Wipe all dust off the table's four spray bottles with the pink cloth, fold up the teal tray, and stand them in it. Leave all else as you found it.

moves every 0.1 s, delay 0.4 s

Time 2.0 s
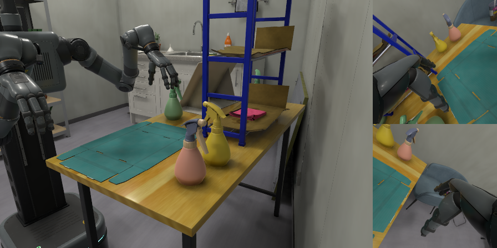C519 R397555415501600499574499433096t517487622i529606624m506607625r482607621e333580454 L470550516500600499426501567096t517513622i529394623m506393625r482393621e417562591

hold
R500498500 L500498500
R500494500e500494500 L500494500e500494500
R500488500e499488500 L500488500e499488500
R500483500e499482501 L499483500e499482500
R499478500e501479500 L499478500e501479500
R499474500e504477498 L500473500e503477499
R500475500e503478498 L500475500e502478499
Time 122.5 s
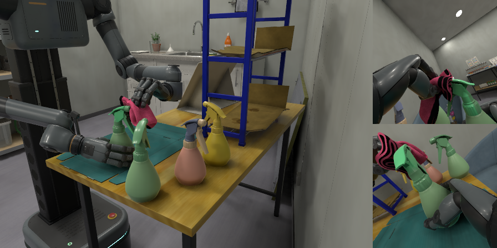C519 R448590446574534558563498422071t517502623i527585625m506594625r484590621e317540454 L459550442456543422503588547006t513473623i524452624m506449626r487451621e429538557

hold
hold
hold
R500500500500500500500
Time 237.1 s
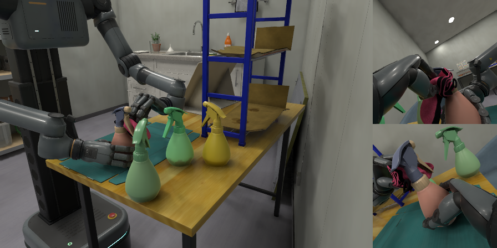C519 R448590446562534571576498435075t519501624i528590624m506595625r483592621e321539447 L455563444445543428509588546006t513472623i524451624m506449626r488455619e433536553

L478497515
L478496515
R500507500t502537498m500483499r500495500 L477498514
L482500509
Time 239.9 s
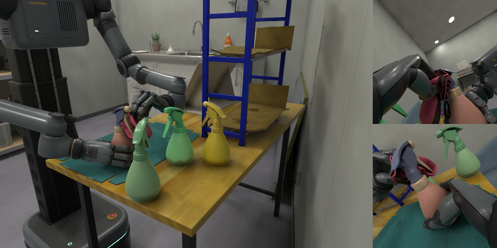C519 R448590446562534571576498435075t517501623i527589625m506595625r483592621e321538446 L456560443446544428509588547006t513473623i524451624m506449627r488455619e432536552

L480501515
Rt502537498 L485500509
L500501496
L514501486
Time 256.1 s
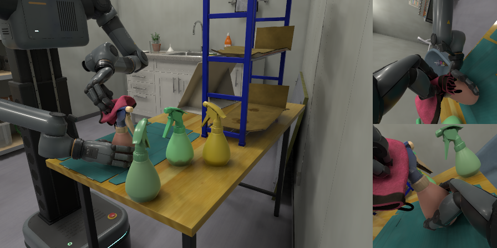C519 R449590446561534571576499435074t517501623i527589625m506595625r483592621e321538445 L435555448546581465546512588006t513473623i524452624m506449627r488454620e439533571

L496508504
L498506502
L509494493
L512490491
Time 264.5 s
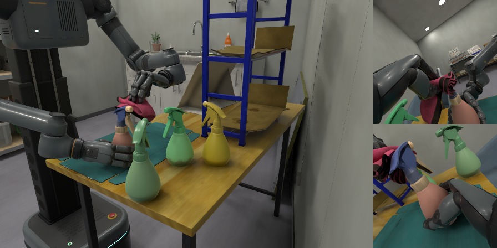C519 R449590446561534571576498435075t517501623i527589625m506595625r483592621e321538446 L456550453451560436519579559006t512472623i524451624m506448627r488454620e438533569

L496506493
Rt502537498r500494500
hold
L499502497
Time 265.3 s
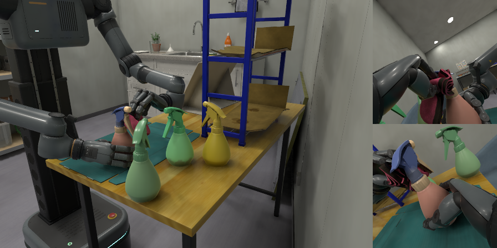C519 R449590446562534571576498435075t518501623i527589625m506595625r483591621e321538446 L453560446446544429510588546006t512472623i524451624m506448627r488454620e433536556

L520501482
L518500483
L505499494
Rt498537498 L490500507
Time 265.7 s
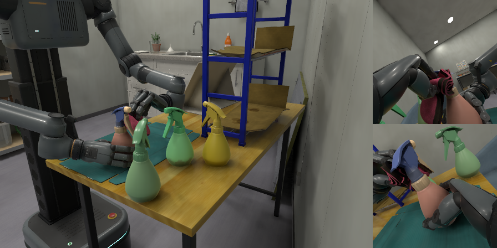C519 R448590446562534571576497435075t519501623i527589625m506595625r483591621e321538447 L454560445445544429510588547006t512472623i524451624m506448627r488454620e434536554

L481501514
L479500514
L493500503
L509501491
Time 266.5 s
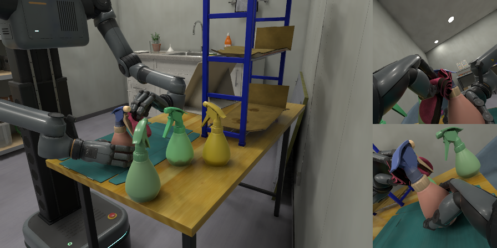C519 R448590446562534571576497435075t518501623i527589625m506595625r483592621e321538447 L455560444446544428510588547006t512472623i524451624m506448627r488454620e435535551

L481501514
L480500514
L493501503
L509501490
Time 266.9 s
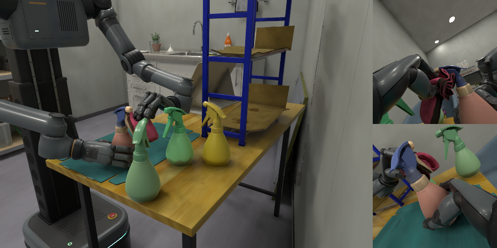C519 R449590446562534571576498435075t518501623i527589625m506594625r483591621e321538447 L460560439445544429510588546006t512472623i524451624m506448627r488454620e438532546

L518501483
L518500484
L505499494
L490500507
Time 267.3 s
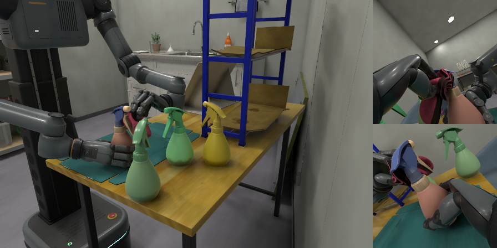C519 R448590446562534571576497435075t517501623i527589625m506595625r483592621e321538447 L454560444446544428510588547006t512472623i524451624m506448627r488454620e433536553

L481501514
L480501514
L488507507
L498514499
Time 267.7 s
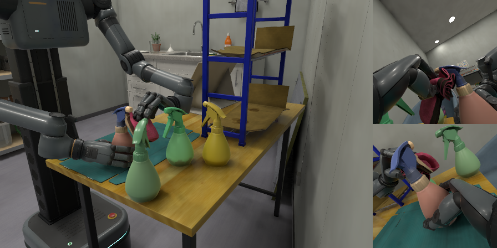C519 R449590446562534571576498435075t518501623i527589625m506594625r483591621e321538446 L460560439445544429510588546006t512472623i524451624m506448627r488454620e438532545

L503517495
L503517495
L507512492
L513507487
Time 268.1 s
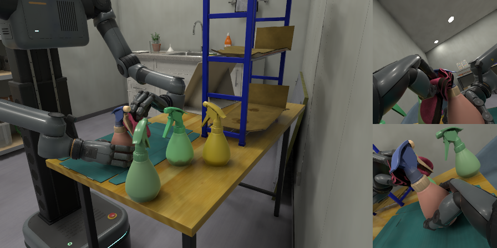C519 R448590446562534571576497435075t517501623i527589625m506595625r483592621e321538447 L454561445446544428510588547006t512472623i524451624m506448627r488454620e432536553

L518504483
L518501484
L506500494
Rt496537498i499478499 L491500506
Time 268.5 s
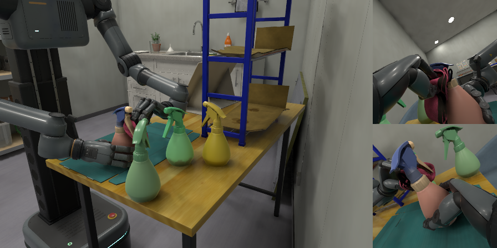C519 R448590446562534571576498435075t518501623i527589625m506595625r483592621e321538446 L457567443445543428509588546006t512472623i524451624m506448627r488454620e436533544

L483501514
L482500513
L494500502
L509501491
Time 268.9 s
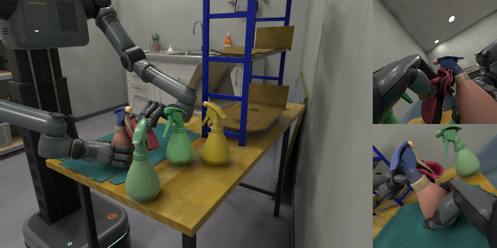C519 R449590446562534571576498435075t518501623i527589625m506594625r483591621e321538446 L461567438445544429510588546006t512472623i524451624m506448627r488454620e440528538

L517501485
L517500485
L505500494
L491500506
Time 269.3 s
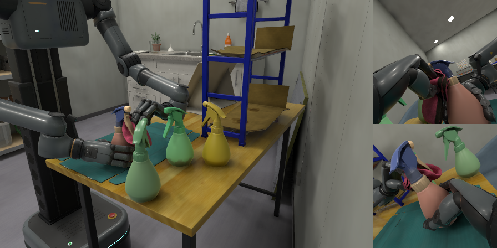C519 R448590446562534571576498435075t517501623i527589625m506595625r483592621e321538446 L456567443446544428510588547006t512472623i524451624m506448627r488454620e434534546

L483501513
L482501513
L494501502
L509501491
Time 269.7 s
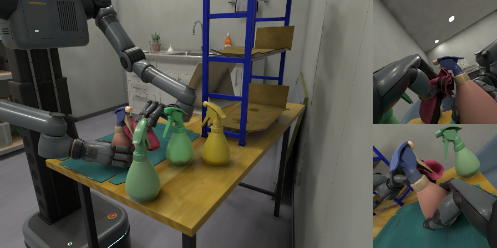C519 R449590446562534571576499435075t517501623i527589625m506594625r483592621e321538446 L461567438445544429510588546006t512472623i524451624m506448627r488454620e439528538

L518500484
L517500484
L505500494
Rt501538497i498477498m500483498 L491500506
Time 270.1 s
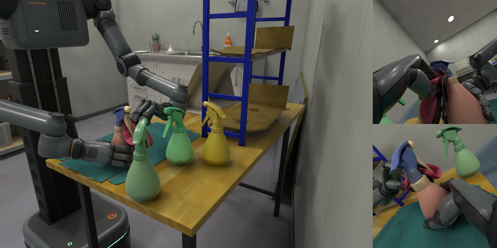C519 R448590446562534571576498435075t517501623i527589625m506595625r483592621e321538446 L456567442446544428510588547006t512472623i524451624m506448627r488454620e435533544

L482501513
L481500513
L487500508
hold
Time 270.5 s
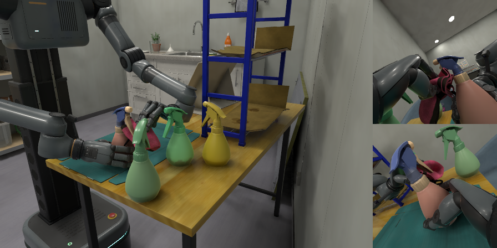C519 R449590446562534571576498435075t517501623i527589625m506594625r483592621e321538446 L461567438445544429510588546006t512472623i524451624m506448627r488454620e439528538

Rm500482498
hold
L499500500
Rt501539496i498476498 L503496506e504500508
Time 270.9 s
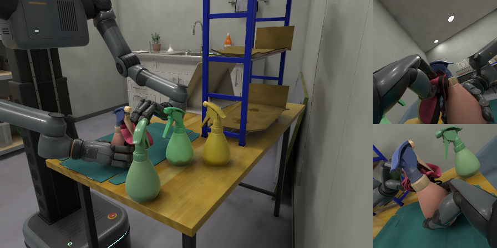C519 R448590446562534571576497435074t518501623i527589624m506594624r483591621e321538447 L455567443446544428510588547006t512472623i524451624m506448627r488454620e432535547

L509491513e506501516
L513485522503499499500
L513480529505497498500
L502486534512493497500
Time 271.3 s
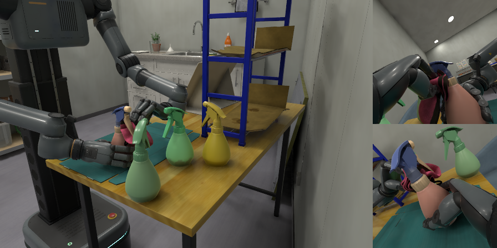C519 R448590446562534571576497435074t519501623i527589624m506594624r483591621e321538447 L455566444446544428510588547006t512472623i524451624m506448627r488454620e433535549

L490495534518489495500
L482500534521487494500
L477502536524485493500
L475503537527483492500
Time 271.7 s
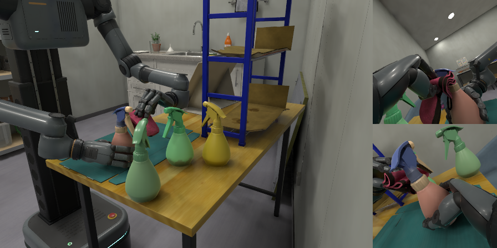C519 R449590446562534571576497435074t519501623i527589624m506594624r483591621e321539447 L459560456451553431510582556006t512472623i524451624m506448627r488454620e431538565

L483497532526485496500e499476548
L496491525525489502500
L517486514522493511500
L536481505519496518500
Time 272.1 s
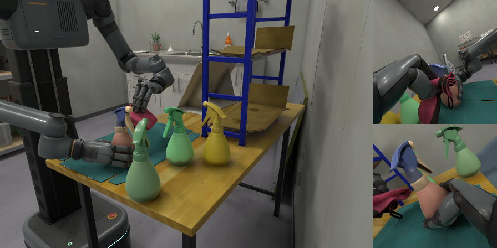C519 R448590446561534571576497435074t519501623i527589624m506594624r483591621e321539447 L451562470469577444503560580006t512472623i524452624m506448627r488454620e424536588

L548477500517499523500
L551474497516500525500
L543476496512501522500
L530483497509501516500
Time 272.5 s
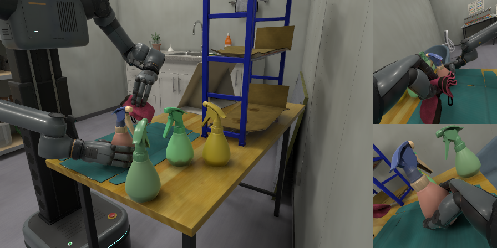C519 R448590446561534571576497435074t519501623i527589624m506594624r483591621e321539446 L455557480465589471486525596006t511473623i524453624m506449627r488454620e432527598

L516491499505500509500
L506497499
L501500500501500500500
hold
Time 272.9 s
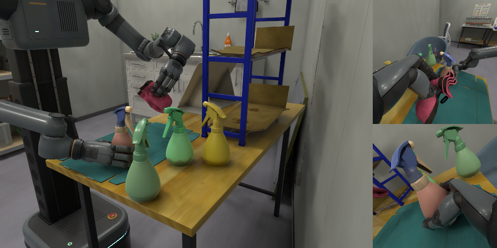C519 R448590446561534571576497435074t519501623i527589624m506594624r483591621e321539447 L471547480438578488483502598005t511473623i523453624m506449626r488454619e449521584

hold
L501501499
hold
hold
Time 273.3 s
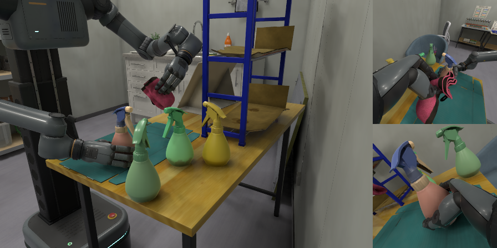C519 R448590446561534571576497435074t519501623i527589624m506594624r483591621e321539447 L473546480436576489483500598005t511473623i523453624m506449626r488454619e451520583

R501500500500500500500
hold
hold
R500501500
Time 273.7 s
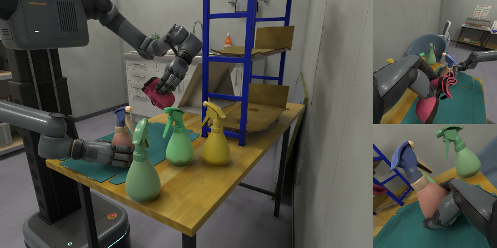C519 R448590446561534571576497435074t519501623i527589624m506594624r483591621e321539447 L473546480437576489483500598005t511473623i523453624m506449626r488454619e451520583

hold
R500500500
hold
hold
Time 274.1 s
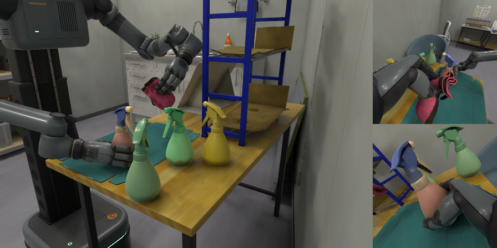C519 R449590446561534571576497435074t519501623i527589624m506594624r483591621e321538446 L473546480436576489483500598005t511473623i523453624m506449626r488454619e451520583

hold
Rt500528499i499483499m500487499r500496500
R499502501t500508500i500495500m500496500r500499500
R498504501t500499500i500501500m500501500r500501500
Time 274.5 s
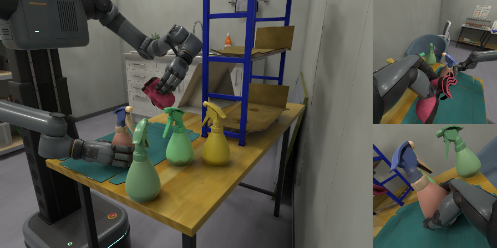C519 R449590446561534571576497435074t519501623i527589624m506594624r483591621e321538446 L473546480436576489483500598005t511473623i523453624m506449626r488454619e451520583

R498504501501500501500t500498500i500501500m500501500r500501500
R499503501501500501500t499497500i500500501m500501500r500501500
Rt499498500i500500501m500501500r500502500
Rt498494500i501506500m500505500r500506500
Rt497491499i501509500m500511500r499513500
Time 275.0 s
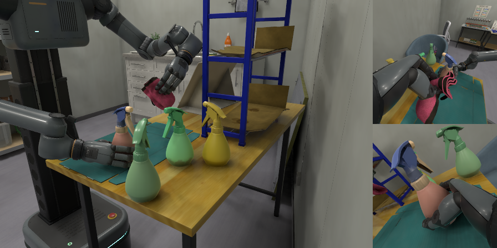C519 R449590446561534571576497435078t520500623i528592624m506597624r483593621e321539447 L473546480437576489483500598005t511473623i523453624m506449626r488454619e451520583

Rt497485496i502517497m500515497r498520498
Rt499488496i502516495m500513495r498521496
Rt500493497i501508497m500506497r498518494
Rt500498499i500501499m500501500r499515493
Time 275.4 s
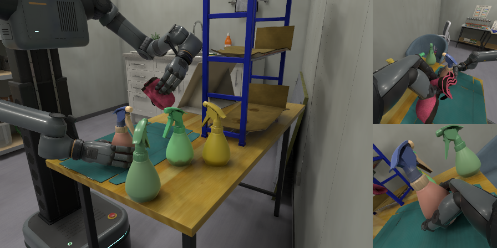C519 R448591446561534571576498436092t518493623i528599624m506603624r483596621e321539447 L473546480437577489483500598005t511473623i523453624m506449626r488454619e451520583

Rm500498501
hold
Rr500503498
Rr500501499
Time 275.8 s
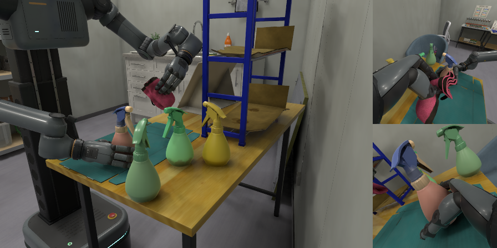C519 R448591447561534571577497436096t517482619i530612621m506614621r481616617e321539447 L473546480436576489483500598005t511473623i523453624m506449626r488454619e451520583

Rr500499500
Rr500497501
Rr500496502
Rr500496502
Rr500495502
R499501500r501495503
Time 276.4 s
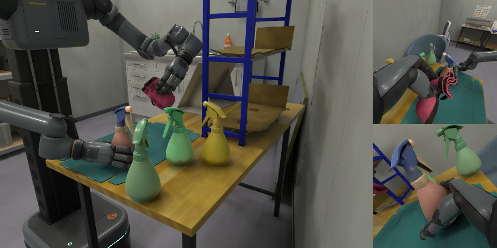C519 R448591446561534571577497436096t517481619i530611621m506612621r481619615e321539447 L473546480436576489483500598005t511473623i523453624m506449626r488454619e451520583

R499500499r501494503
R497500497r501494503
R494499494r501494502
R489497488
R485494483
R483490479r500501500
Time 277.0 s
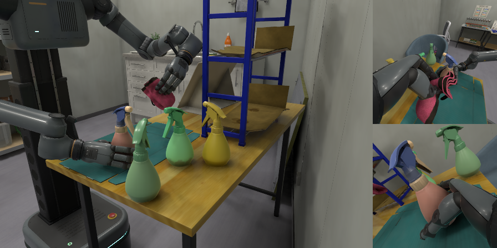C519 R448591446561534571576498436096t517482619i530611621m506612621r481613618e321539447 L473546480436576489483500598005t511473623i523453624m506449626r488454619e451520583

R481487478r500502499
R482480480
R486478483
R492486491
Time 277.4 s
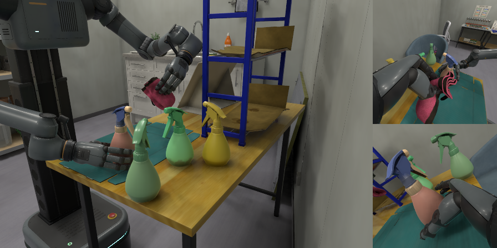C519 R442588439561534571576498435096t517482619i530611621m506612621r482610619e316537445 L473546480436576489483500598005t511473623i523453624m506449626r488454619e451520583

hold
R500500500
R501500500
hold
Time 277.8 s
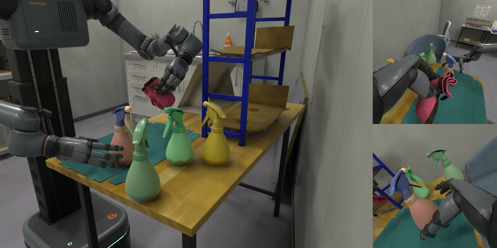C519 R436581432561535571576498435096t517482619i530611621m506612621r482612618e310533441 L473546480436576489483500598005t511473623i523453624m506449626r488454619e451520583

hold
Le495507496
Le487517488
L499500500e482523482
Le481523479
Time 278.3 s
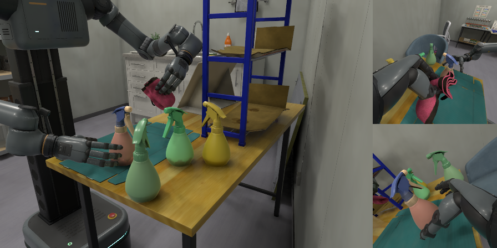C519 R436581432561534571576498435096t517482619i530611621m506612621r482612618e309533441 L473546480436576489483500598005t511473623i523453624m506449626r488454619e451520583

L499500499e481521477
Le481518474
Le481515473
Le484511477
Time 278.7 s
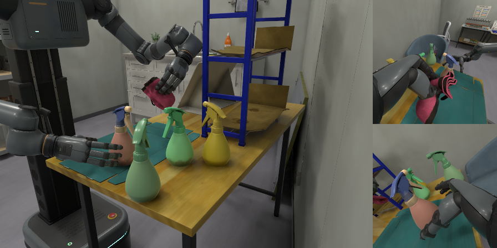C519 R436581432561534571576498435096t517482619i530611621m506612621r482612618e309533441 L473546480436576489482500598005t511473623i523453624m506449626r488454619e444528576

L499500500
hold
hold
hold
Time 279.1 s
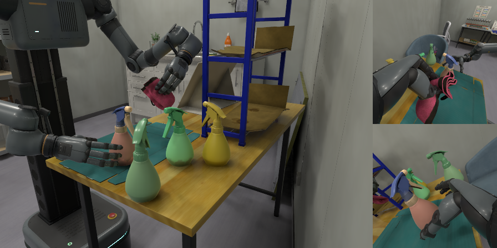C519 R436581432561534571576498435096t517482619i530611621m506612621r482612618e309533441 L473546480437576489482500598005t511473623i523453624m506449626r488454619e438534568

R500489496497498501500t500502501i500498501e496490485
R499475492495495503500t500508503i499493503m500494503r501494503 L500500500
R499460487492491504500t500513504i499488504m500489503r501489503
R499452484489489506500i499489503m500489502r501489502
